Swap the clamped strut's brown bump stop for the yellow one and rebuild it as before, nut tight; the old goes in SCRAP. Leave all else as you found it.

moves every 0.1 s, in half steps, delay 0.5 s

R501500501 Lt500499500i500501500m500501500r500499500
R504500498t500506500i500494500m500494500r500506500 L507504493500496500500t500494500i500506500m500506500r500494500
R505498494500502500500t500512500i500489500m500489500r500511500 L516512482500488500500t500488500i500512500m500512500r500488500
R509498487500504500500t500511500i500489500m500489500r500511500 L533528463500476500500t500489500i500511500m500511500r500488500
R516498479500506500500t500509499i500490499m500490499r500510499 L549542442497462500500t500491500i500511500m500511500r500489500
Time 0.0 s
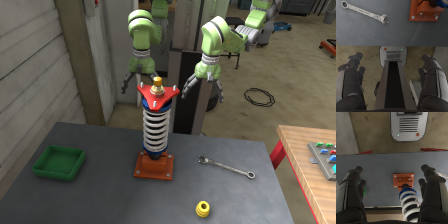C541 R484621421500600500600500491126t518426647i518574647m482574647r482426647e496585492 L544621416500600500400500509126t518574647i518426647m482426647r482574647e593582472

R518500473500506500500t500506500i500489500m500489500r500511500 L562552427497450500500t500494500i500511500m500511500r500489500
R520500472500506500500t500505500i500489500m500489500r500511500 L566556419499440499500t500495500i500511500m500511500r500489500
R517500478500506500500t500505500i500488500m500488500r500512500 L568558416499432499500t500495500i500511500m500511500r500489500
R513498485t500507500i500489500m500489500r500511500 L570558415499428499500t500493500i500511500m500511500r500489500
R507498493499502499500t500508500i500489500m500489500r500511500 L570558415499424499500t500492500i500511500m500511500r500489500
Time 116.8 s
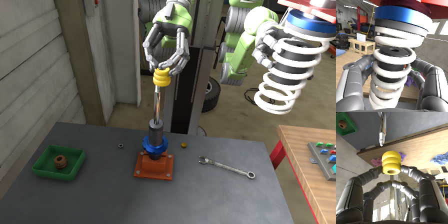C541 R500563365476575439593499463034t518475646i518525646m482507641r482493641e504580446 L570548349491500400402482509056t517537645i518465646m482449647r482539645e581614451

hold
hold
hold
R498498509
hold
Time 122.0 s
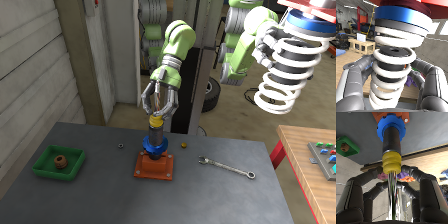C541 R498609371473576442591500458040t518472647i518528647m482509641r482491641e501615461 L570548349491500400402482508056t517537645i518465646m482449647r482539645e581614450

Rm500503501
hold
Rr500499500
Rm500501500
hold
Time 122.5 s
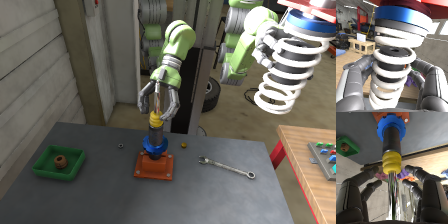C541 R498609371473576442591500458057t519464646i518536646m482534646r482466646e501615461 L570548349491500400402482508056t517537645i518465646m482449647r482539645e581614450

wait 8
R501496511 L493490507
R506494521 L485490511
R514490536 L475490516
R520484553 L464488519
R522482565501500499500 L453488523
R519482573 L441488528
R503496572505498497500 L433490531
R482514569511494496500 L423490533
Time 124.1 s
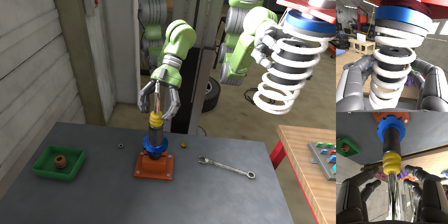C541 R499608373473576442591500458057t519464646i518536646m482536647r482465646e502616463 L569548349491500400402482508056t517537645i518465646m482449647r482539645e580614451

R454532555515490495500 L418490532
R434546538519486493500 L416490532497502500500
R423554520522484493500 L418492532
R420556506524482491500 L420492533
R420556494522482493500 L421490535
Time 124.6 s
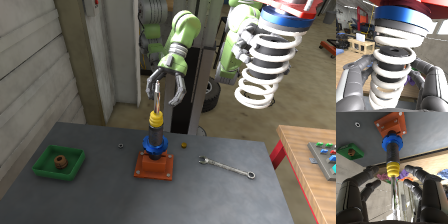C541 R503606389475578443591500459057t519464646i518536646m482536647r482465646e500615474 L556548355492500400402482508056t517537645i518465646m482449647r482539645e573614454

R421554486524482494500 L421490535
R422554479522482496500 L423490533
R422552474522484496500 L423490533
R423552469521484497500 L424492532
R426550466521484497500 L427494531
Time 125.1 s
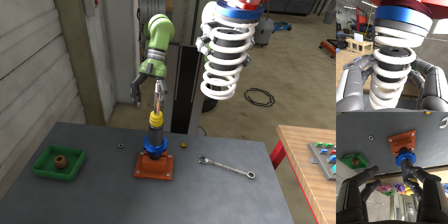C541 R488618396486587454595500470057t519464646i518536646m482536647r482465646e492618479 L536548361491499400402482509056t517537645i518465646m482449647r482539645e565614457

R428550463520484499500 L434500530
R429548459520484502500 L442508526
R431548458519484503500 L455520521
R431546458517486502500 L469530518
R434546457516488500500 L481542513
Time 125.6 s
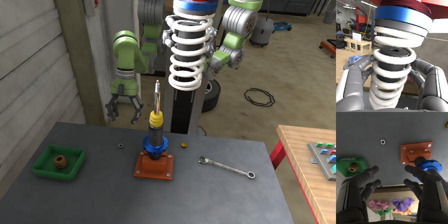C541 R466634389497596474599499487057t519464646i518536646m482536647r482465646e481616467 L514548370491499400402482509056t517537645i518465646m482449647r482539645e552611461

R436542457514490502500e462458437 L492552509
R448534465510492504500e471458448 L498560506
R466522475504494504500 L503562505
R484512488502496504500 L505562507
L506558505
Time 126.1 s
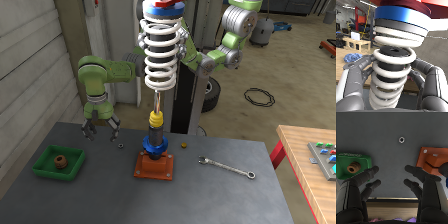C541 R447648378501600492600499501057t519464646i518536646m482536647r482465646e470609451 L500555374491499400402482509056t517537645i518465646m482449647r482539645e549614465

L506552505
L504550504
L502540504
L503536503
R503496503500500500500 L504528504
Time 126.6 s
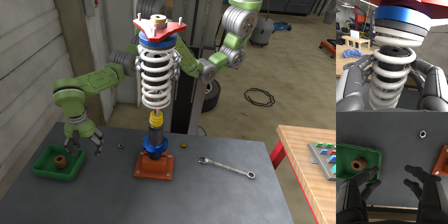C541 R436656371501600500600499507057t519464646i518536646m482536647r482465646e465603443 L499571375491500400402482509056t517537645i518465646m482449647r482539645e555622468

L504520504
L503514505
L503508505
L503504505
L502500504
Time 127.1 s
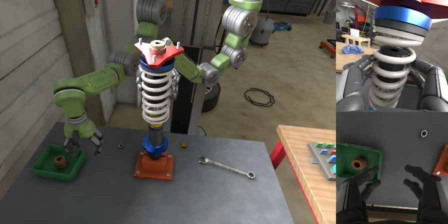C541 R436656371500600500600500507057t519464646i518536646m482536647r482465646e465603443 L499586375491500400402482509056t517537645i518465646m482449647r482539645e560629471

hold
hold
L504488504
hold
hold
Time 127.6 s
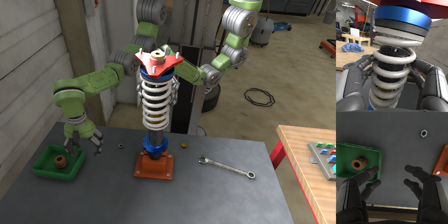C541 R436656371500600500600500507057t519464646i518536646m482536647r482465646e465603443 L499592375491499400402482509056t517537645i518465646m482449647r482539645e562631473

hold
L504490504
R506496502 L507492504
R507496501 L509492502
hold
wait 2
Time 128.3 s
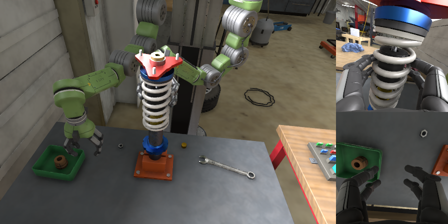C541 R436656371500600500600500507057t519464646i518536646m482536647r482465646e465603443 L499593375491500400402482509056t517537645i518465646m482449647r482539645e562631473

hold
L502494504497500500500
L502500504
L503502503497502500500
L503502503
L504502504499500501500
L503504505
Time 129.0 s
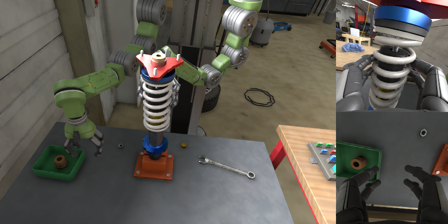C541 R437656370500600500600500507057t519464646i518536646m482536647r482465646e465603442 L500593375491499400402482509056t517537645i518465646m482449647r482539645e563632473

L503502505
L502500504
L504502504
L504502504
L504502504
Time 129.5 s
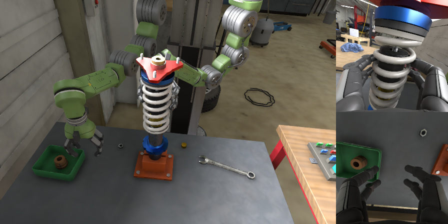C541 R437656370500600500600500507057t519464646i518536646m482536647r482465646e465603442 L500596374490498400402482510056t517537645i518465646m482449647r482539645e564633474

L503502503
L503502505
L503502505
L503502505
L503502503
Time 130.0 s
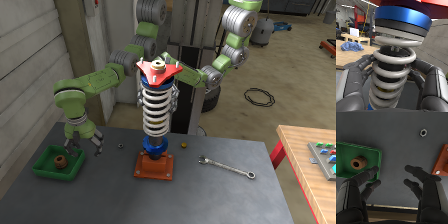C541 R437656370500600500600500507057t519464646i518536646m482536647r482465646e465603442 L500599374490498400402481510056t517537645i518465646m482449647r482539645e565634474

L503502503
L504502504
L503502505
L503502505
L504500504
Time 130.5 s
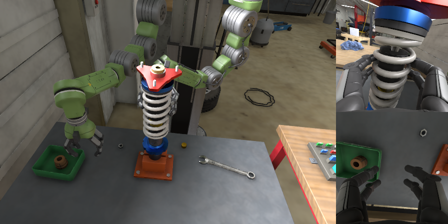C541 R437656370500600500600500507057t519464646i518536646m482536647r482465646e465603442 L499602375490498400402481510056t517537645i518465646m482449647r482539645e566635475

L504502504
L503502503
L503504503
L504502504
L503502505
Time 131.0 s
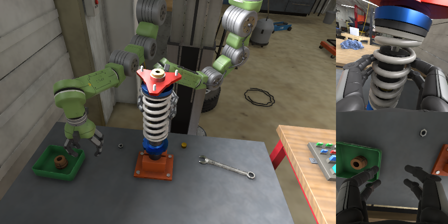C541 R437656370500600500600500507057t519464646i518536646m482536647r482465646e465603442 L499606375490498400402481510056t517537645i518465646m482449647r482539645e567636475

L503502505
L504502504
L504502504
L504502504
L504502504
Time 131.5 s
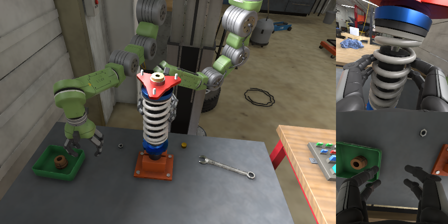C541 R437656370500600500600500507057t519464646i518536646m482536647r482465646e465603442 L500609374490498400402481510056t517537645i518465646m482449647r482539645e567637476

L504502504
L503502505
L503502505
L503502503
L503502503
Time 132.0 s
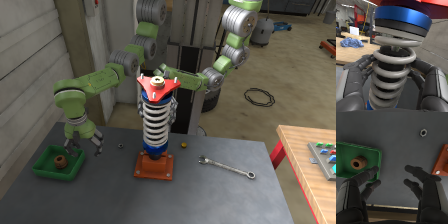C541 R437656370500600500600500507057t519464646i518536646m482536647r482465646e465603442 L500611374490499400402481510056t517537645i518465646m482449647r482539645e568637476

L504502504
L503502505
L504500504
L504498504
L504494504
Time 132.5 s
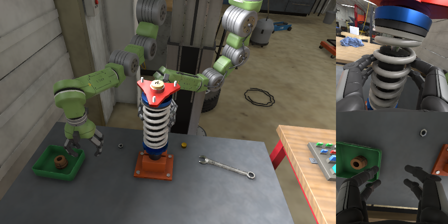C541 R437656370500600500600500507057t519464646i518536646m482536647r482465646e465603442 L499615374490499400402481510056t517537645i518465646m482449647r482539645e569638476

L503496503
L503496503
L503498505
L503498505
hold
